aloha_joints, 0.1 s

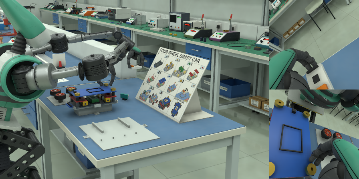R joints 119 33 -89 79 135 -106 -98, 501 -105 113, 0 0 -100, -88 47 0, 30, tips 15 24 124, 23 69 125, 7 69 125, -10 40 66, -21 39 59. L joints 123 15 -101 38 89 -63 25, 798 164 122, 0 0 -100, -100 -1 0, 59, tips 15 -10 125, 24 -84 125, 6 -84 125, -10 -43 56, -22 -42 51. Torso joints 112. Base. Camera -175 -1779 583, 43 86 -27, 89 -45 -1
[2.139, 0.269, -1.762, 0.661, 1.550, -1.095, 0.439, 0.61, 0.015, -0.010, 0.125, 0.024, -0.084, 0.125, 0.006, -0.084, 0.125, -0.010, -0.043, 0.056, -0.022, -0.042, 0.051, 2.080, 0.579, -1.557, 1.373, 2.357, -1.850, -1.704, 0.31, 0.015, 0.024, 0.124, 0.023, 0.069, 0.125, 0.007, 0.069, 0.125, -0.010, 0.040, 0.066, -0.021, 0.039, 0.059, 0.112, 0.000, 0.000, 0.000]

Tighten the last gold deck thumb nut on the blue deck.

[2.139, 0.269, -1.761, 0.659, 1.551, -1.094, 0.437, 0.46, 0.016, -0.028, 0.123, 0.024, -0.076, 0.125, 0.006, -0.075, 0.123, -0.011, -0.042, 0.056, -0.021, -0.041, 0.051, 2.082, 0.576, -1.561, 1.371, 2.353, -1.851, -1.697, 0.31, 0.015, 0.025, 0.125, 0.023, 0.069, 0.125, 0.007, 0.069, 0.125, -0.010, 0.040, 0.066, -0.021, 0.040, 0.060, 0.112, 0.000, 0.000, 0.000]
